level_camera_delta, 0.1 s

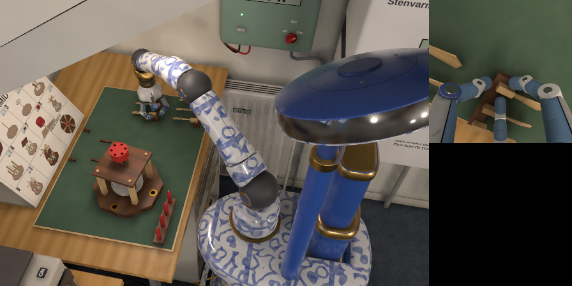R -224 1217 1165, 6 100 -1, -98 6 19, 30, tips 0 -23 147, 20 11 146, -20 11 147. Base. Camera 2062, 0 77 64, 100 0 0

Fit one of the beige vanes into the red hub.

R500502500500500500501t500500500i500500500m500500500 B500500500
